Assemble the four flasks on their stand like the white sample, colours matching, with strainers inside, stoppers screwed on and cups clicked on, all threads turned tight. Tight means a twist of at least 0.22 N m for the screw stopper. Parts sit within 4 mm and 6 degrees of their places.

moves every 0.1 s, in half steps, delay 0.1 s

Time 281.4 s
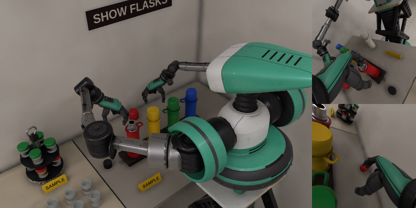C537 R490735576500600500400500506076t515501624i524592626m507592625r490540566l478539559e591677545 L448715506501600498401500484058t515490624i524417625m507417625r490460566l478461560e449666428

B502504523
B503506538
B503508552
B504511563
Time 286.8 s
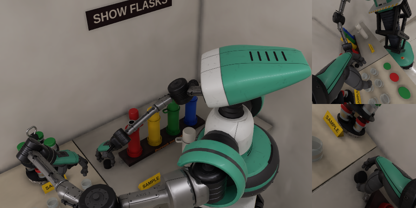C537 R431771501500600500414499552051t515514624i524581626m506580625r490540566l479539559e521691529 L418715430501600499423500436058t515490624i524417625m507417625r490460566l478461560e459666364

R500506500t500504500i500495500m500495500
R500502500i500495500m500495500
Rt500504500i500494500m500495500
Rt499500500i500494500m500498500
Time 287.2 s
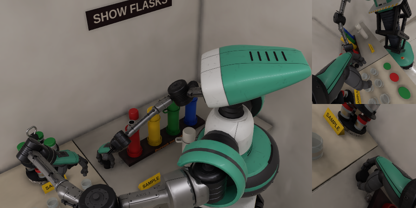C537 R431773501499600500414499552039t515519624i524574626m506574625r490540566l478539560e521692529 L419715430501600499423500436058t515490624i524417625m507417625r490460566l478461560e459666364

Rt500499500i500494500m500501500
Rt500501500i500499500m500499500
Rt501513498i499496499m500494499r500500498l501500499
R502498501t502522495i499492497m500490497r500500497l501500497 Lt500502500i500497500m500497500
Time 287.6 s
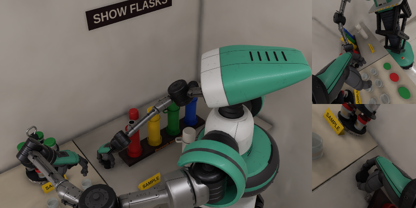C537 R431773501499600500414499552038t515518625i524570626m506573625r490540566l478539560e521692529 L419715430501600499423500436058t515490624i524417625m507417625r490460566l478461560e459666364

R502488501t502519496i499492498m500492497 L504500507499496498500t500508500i500492500m500492500
R502472501t502520496i499490498m499490497r500500497l501500497 L507500519495490496500t500513500i500487500m500487500
R505452504498496499500t501520495i499490498r500500497l501500497 L510502530493484494500
R512436508499490498500 L514502539492480492500
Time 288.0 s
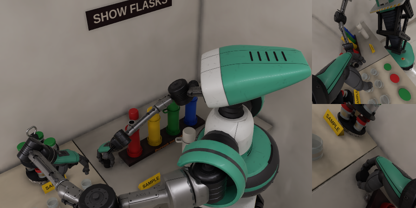C537 R431770501499600500414499552034t516521624i524570625m506572625r490540563l479539557e521691530 L419715432503600497425500434072t515497624i524409625m507410625r490460566l478461560e458666365

R522420512501482498500t501521495m500490497r500500497l500500498e524454548 L520504549489474489500
R529406514500476500500t501522494i499489497m500489496l500500498e534444557 L522504556487470486500
R536398518500474500500t502525493i498487497m500487496r500500497l500500498e546444558 L523506558488468484500
R538396521500472500500t502527492i498486496m500486495l500501498e552446554 L523506558490468485500
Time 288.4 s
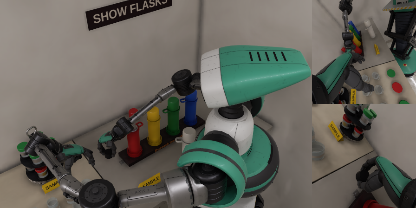C537 R436752504499600500408499540034t515521624i524570625m506572625r491540559l479539553e529680542 L424716443514599490440500420084t515503624i524404625m507404625r490460566l478461560e457667371

R538394521498470499500r499501498e555446548 L523508558490468483500
R538396519499470498500e555448542 L522512558490468483500
R538396519501468498500l500501499e556452536 L522510558492468483500
R540400521501468498500r500501499e556458530 L522512558495468482500
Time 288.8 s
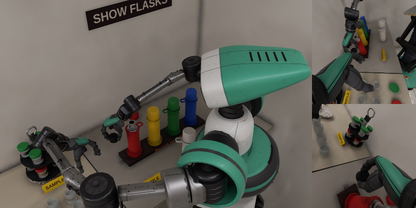C537 R444730508499600500402499520033t515522624i524569625m507571625r490541557l479540552e541670551 L429718455528595487460499408084t515503624i524404625m507404625r490460566l478461560e457668377

R542412522498468499500e561466527 L522514556495468482500
R544430522498466499500e560472523 L522516556495468482500
R546454523500464500500r500502499l500501500 L524518556497468481500
R545474525501464498500 L522520556499468481500
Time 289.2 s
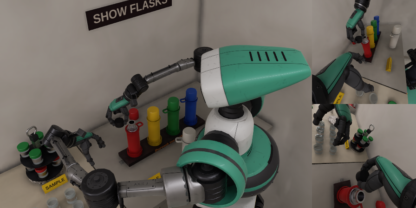C537 R452715512499600500400499499033t515522624i524569625m507571625r490541556l478541551e550665555 L434721465541591491480499402084t515503624i524404625m507404625r490460566l478461560e457670381

R541492524499466498500 L522520556499468481500
R536504520498470499500 L522522556501468482500e501512511
R529514516500478500500 L523524554501466480500
R522518510500484500500 L523526554503466480500
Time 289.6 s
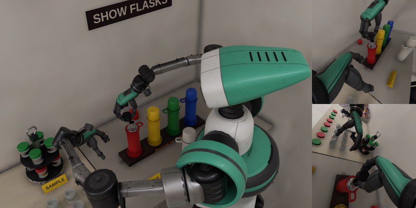C537 R460713516500600500403500475033t515522624i524569625m507571625r490543556l478542551e561664557 L439725478555584501503499400084t515503624i524404625m507404625r490460566l478461560e457674384

R511514505 L525530554503468480500
R504506501 L525530554505468483500
L523532552507468483500
L523532552507468481500
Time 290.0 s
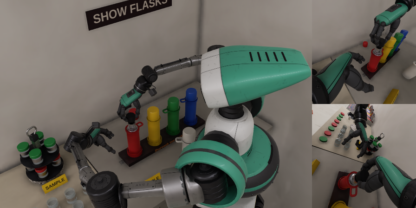C537 R463715518500600500405500468033t515522624i524569625m507571625r490543556l478542551e564665558 L445731491565574519529499404084t515503624i524404625m507404625r490460566l478461560e458681386

L525532552507468481500
L525532552509468484500e508524508
L524534548508470486500
R500500500500498500500 L520532541508474488500
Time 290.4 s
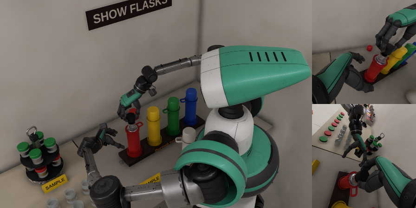C537 R463715518500600500405500469033t515522624i524569625m507571625r490543556l478542551e564665558 L450737501567565535547499412084t515503624i524404625m507404625r490460566l478461560e460685387

R500500500 L516532531506480491500
L511528522506486493500
L505518512503492497500
hold
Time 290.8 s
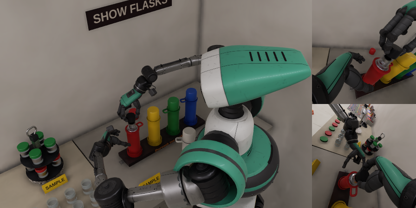C537 R463715518500600500405500468033t515522624i524569625m507571625r490543556l478542551e564665558 L453744509566557549560499420084t515503624i524404625m507404625r490460566l478461560e462692390

hold
hold
Rt502531490i498485496m499485495 L507504504
Rt502532489i498484495m499484494 L514510508
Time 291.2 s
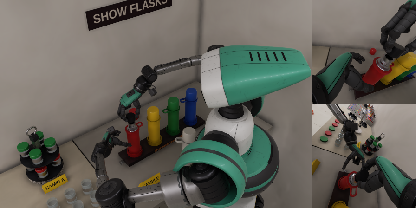C537 R463715518500600500405500468033t515522624i524569625m506571625r490543556l478542551e564665558 L453744510565558549561499421084t515503624i524404625m507404625r490460566l478461560e462692390

R500502500 L521518514502500501500
R502506501 L526522518
R502514499499500502500 L531526523
R502518499 L531526523t500496500i500504500m500503500
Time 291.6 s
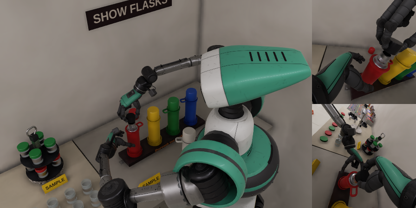C537 R463716518500600500405500468033t515522624i524569625m506572625r490543556l478542551e564665558 L458748513565557550561500420084t515503624i524404625m507404625r490460566l478461560e464694392

R502524501 L528524520t500495501i500503501m500502500
R502526501 L522518517500498500500t500488501i500506501m500506500r500500498l501500498
R500524500 L513512512t500496500i500504500m500504500r500500501l501500500
R501520498 L507506506m500505500r500500501
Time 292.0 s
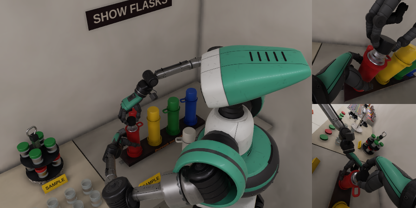C537 R464721518499600500405499468033t515522624i524569625m506572625r490543556l478542551e565667558 L463753517565557550561500421072t515495625i524409626m507408625r490460565l479461559e466697396

R501514498 L502502501t499499499i500502499m500505500l500500501
R500508500 Lt500497500i500504500m500505500
Lt500496500i500505500m500505500
Lt500495500i500506500m500505500
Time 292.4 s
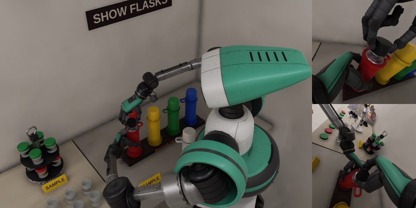C537 R464723518499600500405499468033t515522624i524569625m506571625r490543556l478542551e564667558 L464753517565557550561500421065t515493624i523413625m507414625r490460566l479461560e466698396

Li500505500m500505500
Lt500496500i500505500m500501500
Lt500496500i501500500
R500504500500506500500 Lt500499500i500501500m500501500
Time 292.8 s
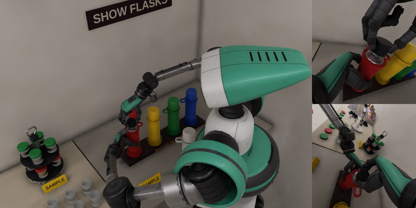C537 R464723518499600500405499468033t515522624i524569625m506571625r490543556l478542551e564667558 L464753517565557550561500421057t515489624i524418625m507417625r490460566l479461560e466698396

R500506500500536500500t502528491i498487496m500486495 Lt501487499i499507500m499508499r500500498l500500499
R500506500500568500500t502526492i498488497m500487496 Lt502474496i498514499m499514497r500500497l500500497
R500506500500590500500t502525493m500488496 Lt503466492i498518497m499518495l501500497
R498506499501602498500t502524493i499488497 Lr500500497
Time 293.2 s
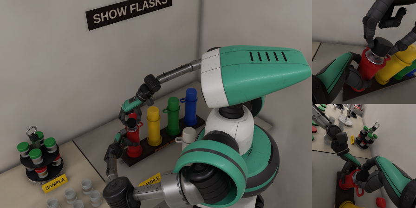C537 R464723518499600500400499499033t515522624i523569625m506571625r490543556l478542551e564668558 L464753517565557550561500421053t515487624i523419626m506418625r490460564l479461558e466698396

R498506499501608498500t502523494i499489497 Lt503465491i499519497m500519495r500500497l501499497
R498506499500610500500m499488496
R500506500500610500500t502522494 Lm500518496r500500497l500500498
R500506500501608498500e401514459 Lr500500497l500500498
